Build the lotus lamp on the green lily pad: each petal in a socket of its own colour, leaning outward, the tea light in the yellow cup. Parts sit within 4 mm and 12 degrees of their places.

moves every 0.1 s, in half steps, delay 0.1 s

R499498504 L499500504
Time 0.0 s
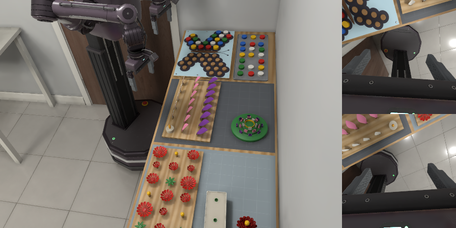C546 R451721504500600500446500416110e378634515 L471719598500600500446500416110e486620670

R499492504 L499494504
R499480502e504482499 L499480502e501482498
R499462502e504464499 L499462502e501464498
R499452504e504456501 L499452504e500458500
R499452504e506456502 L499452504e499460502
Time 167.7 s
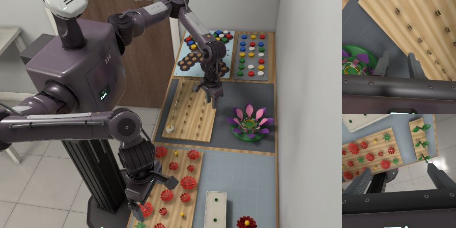C546 R466705361500600500459500409110e392619360 L518771511498600499440500580035e488677574

L427498506500392500500
L429500506500392500500
L429500506502390501500
L429498508501390502500
L427498508499392502500
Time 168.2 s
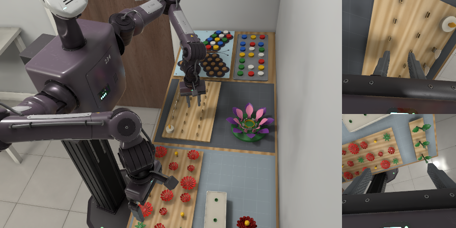C546 R466705361500600500459500409110e392619360 L499771513500600499401500488035e481676580

L427500508500394500500
L431500507502396501500
L438502505499406502500
L453514505499430502500
L468524503499452502500
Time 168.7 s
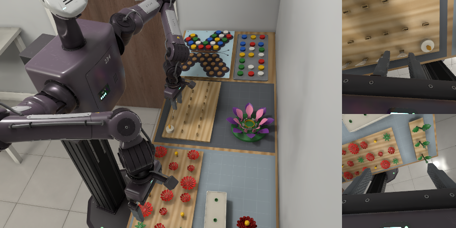C546 R466706361500600500459500409110e392619360 L479772515500600500461500408035e475675584

L483524501500476500500e510504493
L493518502500492500500
L500508500
hold
hold
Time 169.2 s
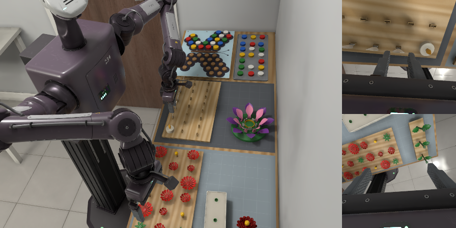C546 R466706361500600500459500409110e392619360 L476777515500600500477500403035e477675583

L500508500
L500518500
L499524502
L498528501
L498526501
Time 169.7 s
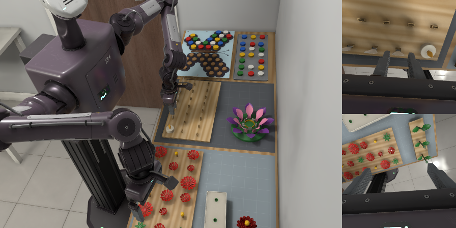C546 R466706361500600500459500409110e392619360 L476780515500600500477500403035e477677582

L498520501500500500496
L498514499
L498508499
hold
hold
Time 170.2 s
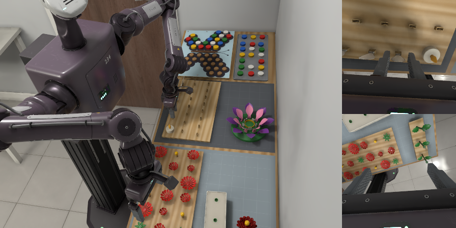C546 R466706361500600500459500409110e392619360 L476786515500600500477500403035e479679581

L498498501501500498496
hold
L498500499500500500496
hold
L500498500500500500496
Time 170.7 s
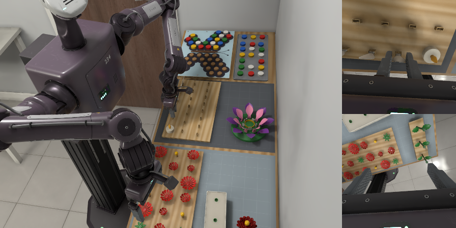C546 R466706361500600500459500409110e392619360 L476786515500600500477500403026e479679581

L499498502500500500506
L498498501500500500506
L498498501500500500506
L498498499500500500506
hold
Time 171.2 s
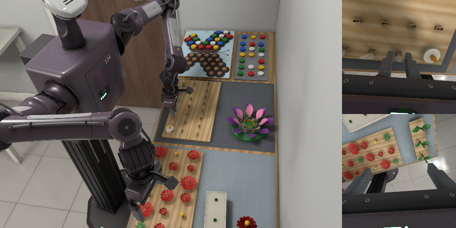C546 R466706361500600500459500409110e392619360 L476786515500600500477500403023e479679581

L498498499500500500506
hold
hold
L499488502500500500506
L499472502
L504446499500498500500
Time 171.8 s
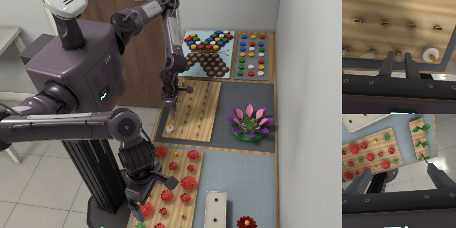C546 R466706361500600500459500409110e392619360 L476783515500600500477500403022e479678581

L513428498501496498500
L539432495501486498500
L565446490500478500500
L592470485500470500500
L609490482501464498500
